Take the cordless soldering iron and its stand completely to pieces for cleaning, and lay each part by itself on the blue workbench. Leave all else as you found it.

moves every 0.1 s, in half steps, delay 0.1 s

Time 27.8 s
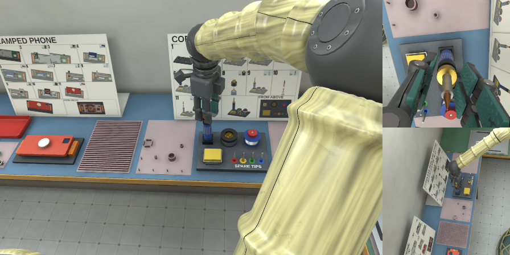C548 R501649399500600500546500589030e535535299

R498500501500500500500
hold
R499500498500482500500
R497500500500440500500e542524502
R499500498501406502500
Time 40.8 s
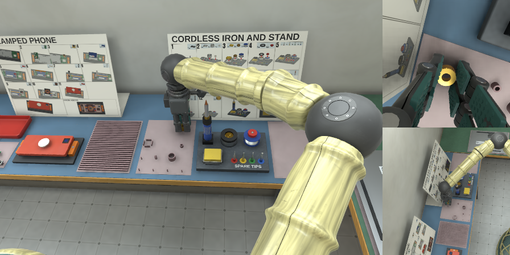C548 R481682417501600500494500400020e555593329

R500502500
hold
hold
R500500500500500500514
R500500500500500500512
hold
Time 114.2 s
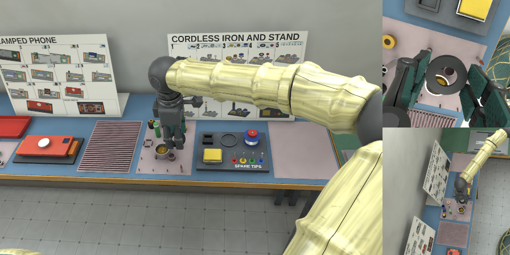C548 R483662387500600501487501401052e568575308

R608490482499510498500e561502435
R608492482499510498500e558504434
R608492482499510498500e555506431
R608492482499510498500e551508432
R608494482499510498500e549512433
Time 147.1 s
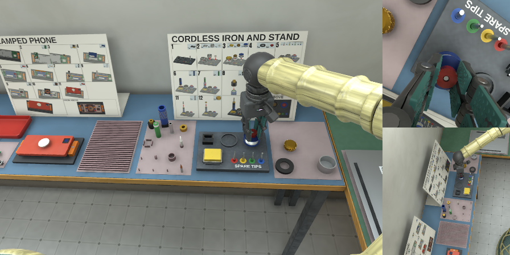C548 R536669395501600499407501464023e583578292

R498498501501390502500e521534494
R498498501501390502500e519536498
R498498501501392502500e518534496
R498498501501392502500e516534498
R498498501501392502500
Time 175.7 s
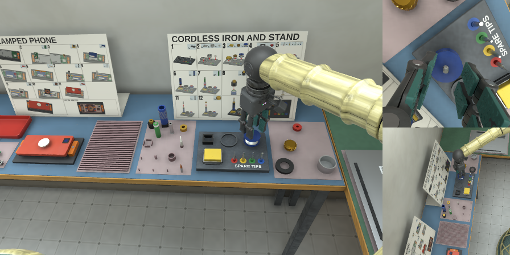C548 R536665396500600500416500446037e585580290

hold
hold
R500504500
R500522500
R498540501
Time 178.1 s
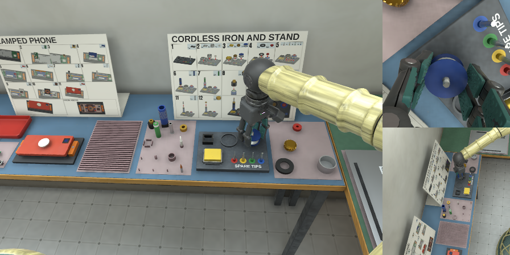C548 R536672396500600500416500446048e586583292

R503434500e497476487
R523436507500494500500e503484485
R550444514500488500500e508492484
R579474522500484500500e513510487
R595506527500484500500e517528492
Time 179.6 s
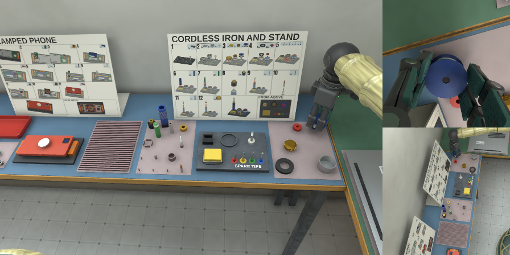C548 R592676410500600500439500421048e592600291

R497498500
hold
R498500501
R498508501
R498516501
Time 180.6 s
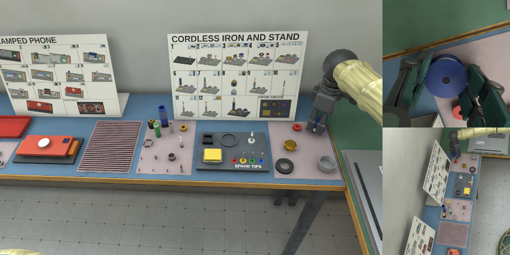C548 R592680410500600500439500421048e592601292

hold
R500502500500500500514
R500502500500500500511
hold
hold
hold
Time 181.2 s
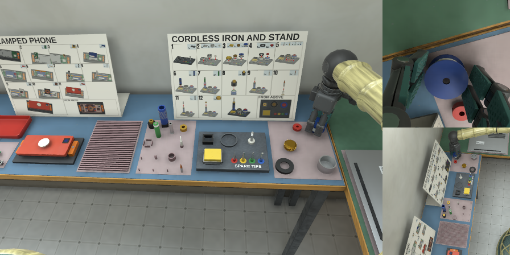C548 R592681410500600500439500421059e592601292

hold
hold
R497472500500496500500
R490446497500488500500e499480493
R461436490500474500500e502474486
R432448482500460500500e502472483
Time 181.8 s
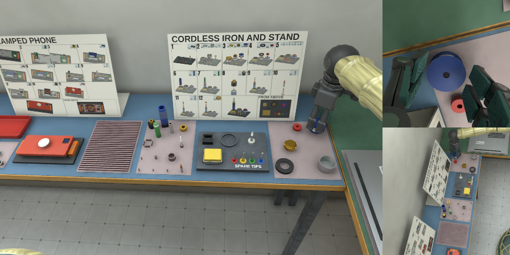C548 R591674409500600500444500417059e592598290

R413462477500452500500e502474483
R405476473500452500500e502480486
R402484473498452501500e499486493
R401488474498452501500e498490497
R401490474498450501500e497492500
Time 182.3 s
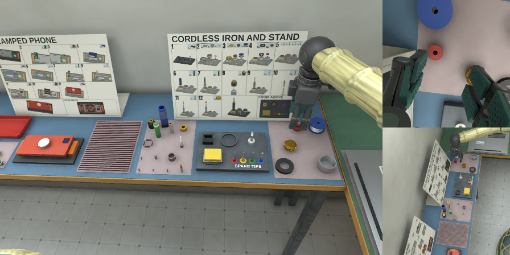C548 R567666403500600500485500401059e592592287

R399490472498450501500e495492504
R401488471498452501500
R403492474498454501500
R421502478501460502500
R442512485500470503500e497508510
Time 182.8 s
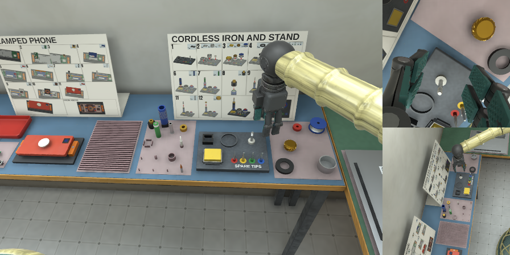C548 R541663397501600500529500404059e590589289

R471510492498482501500e501512507
hold
hold
hold
hold
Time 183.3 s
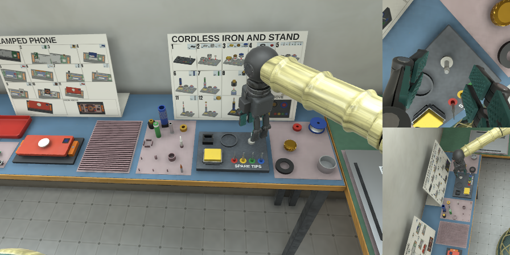C548 R536665395500600500539500408059e590590290

hold
R500500500
hold
hold
R500516500500500500475
R499534498
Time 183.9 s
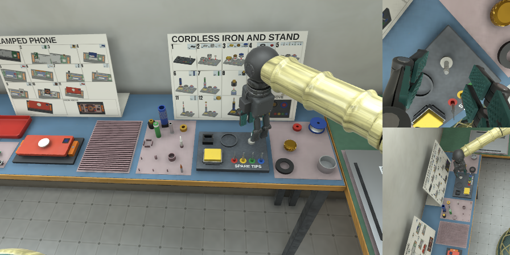C548 R536666395500600500539500408055e590591290

R499548498
R500550500e507526502
R500542500
R500532500
R500516500
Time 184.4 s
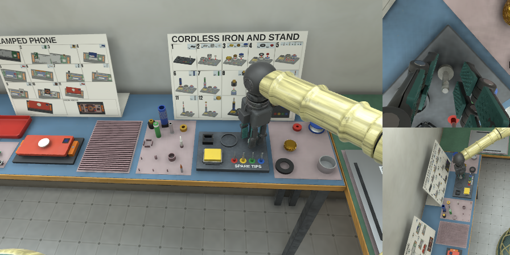C548 R536678395500600500539500408034e591596292

hold
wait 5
R499498498
hold
hold
hold
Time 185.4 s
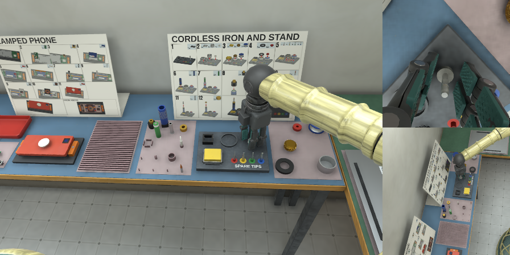C548 R536678395500600500539500408034e591596292

R498500501500500500466
hold
hold
hold
hold
hold
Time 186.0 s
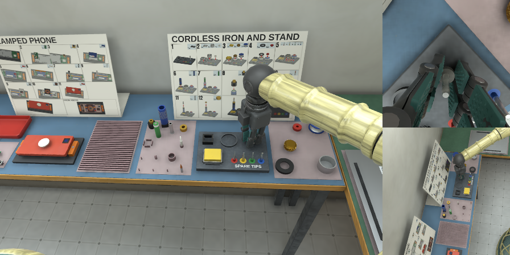C548 R536678395500600500539500408017e591596292

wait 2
R499488498
R499476498
R499462498
R499454498e499484493
R500448500e501484489
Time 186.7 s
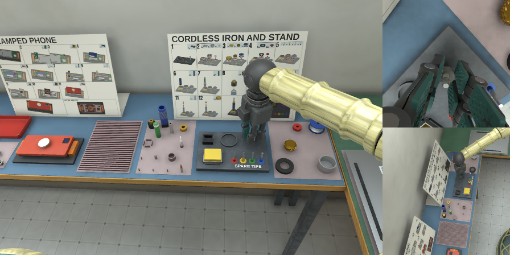C548 R536671395500600500539500408017e590593291

R505448496500502500500
R523458484500508500500
R549472469500514500500
R569496456498518501500e536506439
R583520450498520501500e541520432
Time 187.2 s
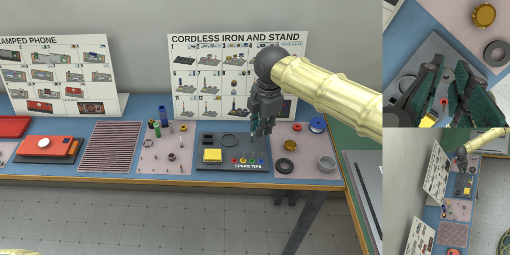C548 R545663389500600500530500405017e594589281

R586534448500520500500e540520428
R585536446499520498500e537520428
R585536446499520498500e534524430
R580542450500520500500e531528435
R563548461500518500500
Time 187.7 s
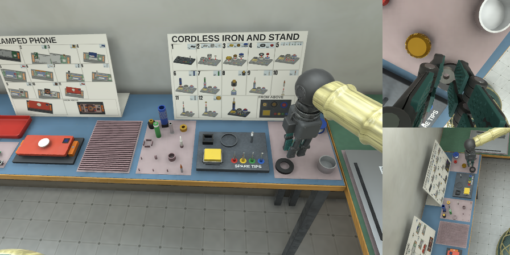C548 R567673375500600500512500401017e604596262

R540552473499516498500
R519542488
R505526496
R500512500
hold
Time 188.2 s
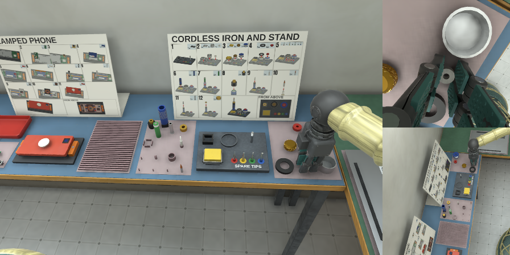C548 R573682371500600500505500400017e606599259

hold
hold
R499500498500500500537
hold
hold
R498498501
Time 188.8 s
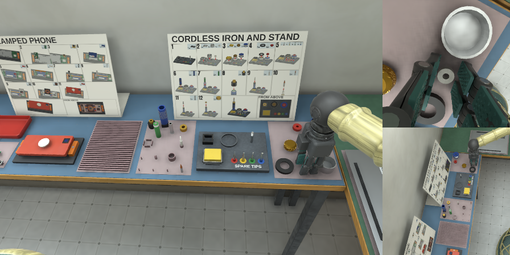C548 R573682371500600500505500400051e606599259

hold
hold
hold
hold
R493476501500502500500e500498497
R481454502
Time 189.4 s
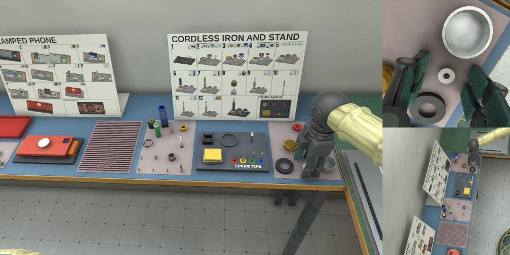C548 R573681371500600500504500400054e606599258

R452448507500504500500
R423454512500504500500
R406468513500504500500e480474539
R401478514500506500500e479480544
R401484514498506501500e475482553
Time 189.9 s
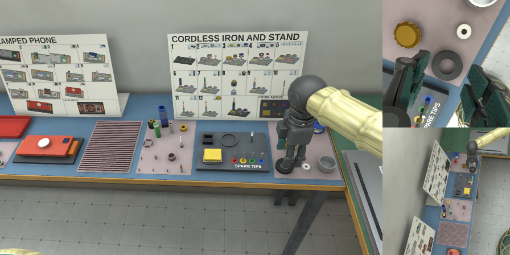C548 R553670374500600500500500400054e601592266

R401484514498504501500e472478552
R400486512500504500500e470478552
R400486512500506500500e468478553
R400486512e465478556
R400484515501504502500e463482557
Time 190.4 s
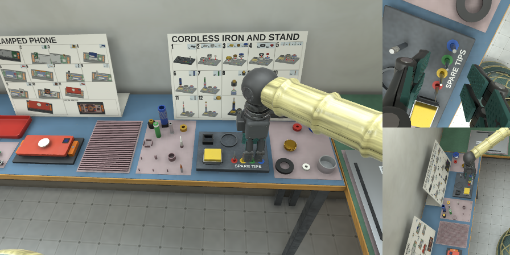C548 R527666378501600500496500400054e593586281

R401486514501506502500
R405488511
R422498511498504501500e464490548
R445508508
R472510504
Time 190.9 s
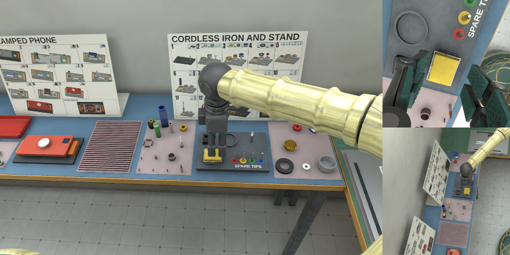C548 R505665382500600500492500400054e583582295

hold
hold
R500500500
hold
hold
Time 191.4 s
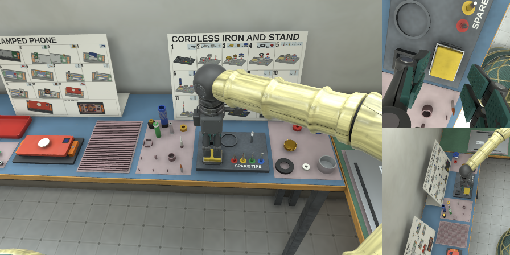C548 R504666382500600500492500400054e583582296

R500520500
R500542500
R500548500500502500500e505524509
R500538500e505522506
R500522500
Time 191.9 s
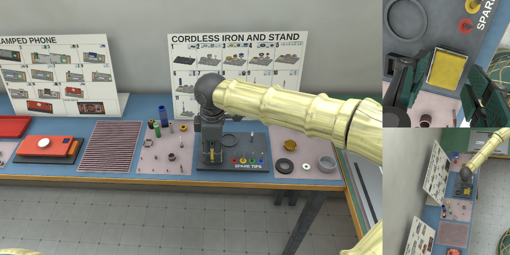C548 R504674382500600500491500400054e583586297

hold
hold
hold
R500500500500500500460
R500500500500500500460
R500500500500500500460
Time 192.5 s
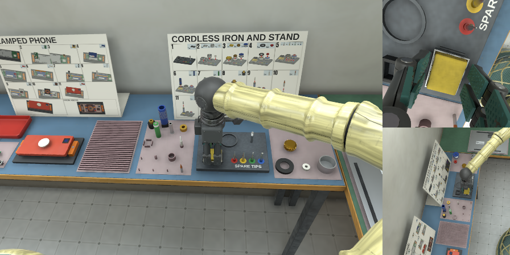C548 R504675382500600500491500400042e583586298

R499500498500500500490
R499500498500500500490
R500500500500500500490
hold
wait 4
R498484501
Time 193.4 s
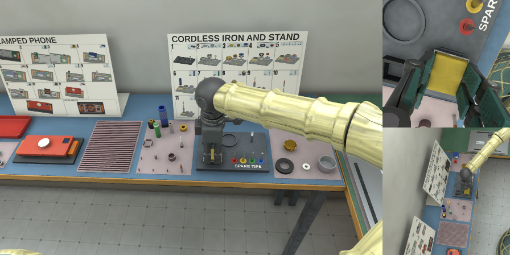C548 R504675382500600500491500400041e583586297

R501466502
R516446508e505480483
R538438519e508484478
R564448533500500500500e513492477
R584462546e514500479
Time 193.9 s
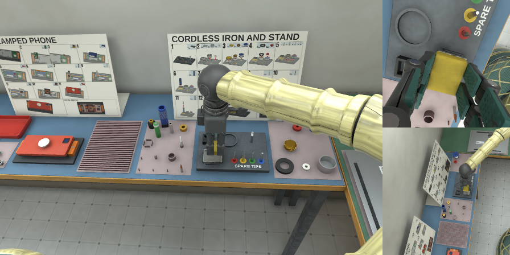C548 R510664384500600500491500400041e585582293

R595476550e515508483
R599486552e514516489
R600494553e512520496
R600502553e508520501
R598512550e507524505
